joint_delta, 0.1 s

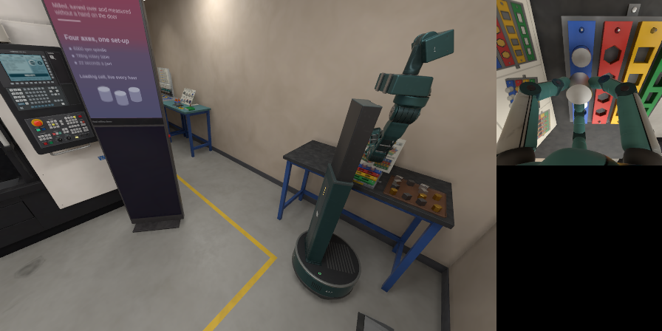R joints -78 19 97 -29 -88 -138, 227 420 123, 1 0 -100, -87 -48 0, 34, tips 0 -25 152, 22 13 152, -22 13 152. Torso joints 824. Base. Camera -509 -1096 775, -17 85 -50, 97 22 4

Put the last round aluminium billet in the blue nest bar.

R433527465490492532485t500515494i480489490m520489490 B500500500
